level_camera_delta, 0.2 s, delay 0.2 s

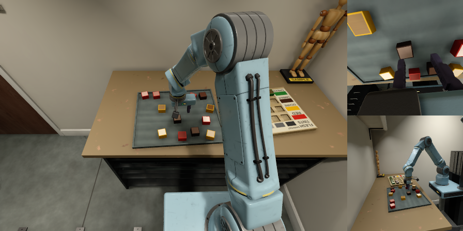R 17 585 502, 0 100 1, 99 -1 12, 46. Base. Camera 662, 0 78 63, 100 0 0

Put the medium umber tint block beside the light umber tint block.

R480509495500501501500 B500500500
